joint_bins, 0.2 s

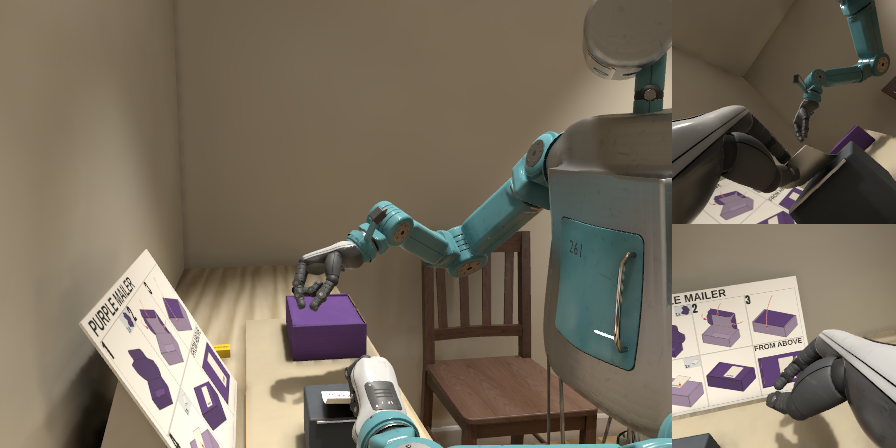R joints 28 43 -26 122 27 -61 89, 541 -186 179, 34 66 -67, 89 -47 0, 0, tips 15 36 124, 16 58 125, 6 44 74. L joints 37 24 -29 67 -50 70 79, 509 74 123, 14 -84 -52, 2 53 -85, 0, tips 15 -40 124, 17 -52 125, 7 -43 69. Torso joints 312. Base. Camera 647 766 456, -16 -98 -15, -99 16 0

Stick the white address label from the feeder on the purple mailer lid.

128 128 128 128 128 128 128 0 128 128 128 128 128 128 128 128 128 128 137 133 158 123 113 154 0 128 128 128 128 128 128 128 128 128 128 128 128 128
